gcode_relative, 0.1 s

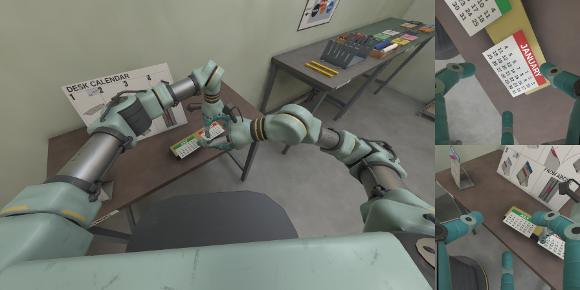R 405 -1 221, 32 81 -49, 76 -53 -38, 74, tips 0 -45 146, 38 22 146, -39 22 146. L 572 -19 97, 0 0 -100, 81 59 0, 95, tips 0 56 146, 48 -28 146, -48 -28 146. Base. Camera 101 -7 585, 60 -4 -80, -7 -100 0

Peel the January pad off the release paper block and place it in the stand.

T1 G91 G1 X0.0 Y0.0 Z0.0 A0.0 B0.0 C0.0 S73.7
T2 G91 G1 X0.6 Y-0.9 Z-10.7 A0.2 B0.0 C0.0 S95.1
